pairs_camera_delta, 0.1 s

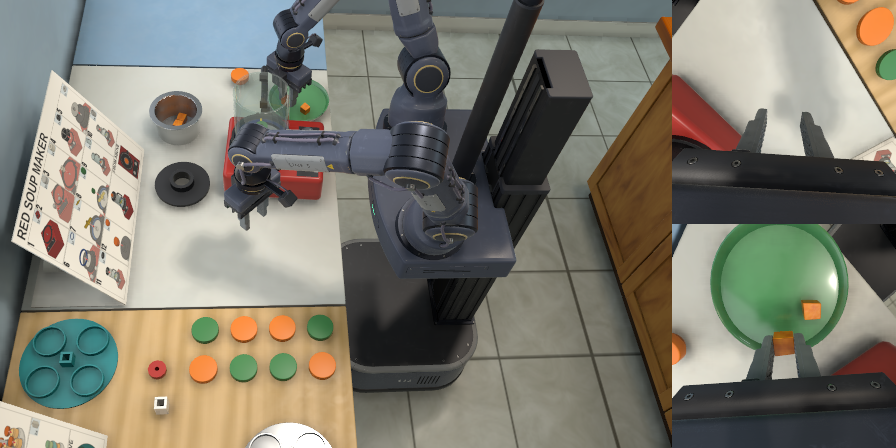R -123 -322 1704, -9 55 83, 76 58 -30, 22. L -170 -15 1375, -9 54 83, -66 60 -46, 38. Base. Camera 2168, 9 -54 -83

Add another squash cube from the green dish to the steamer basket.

R: position x=-32 y=-8 z=-30 rotation rx=-0.6 ry=+3.6 rz=+5.4 grip=-22 | L: position x=+0 y=+0 z=+0 rotation rx=+0.1 ry=+0.1 rz=+0.1 | base forward=+0 left=+0 turn_left=+0.0
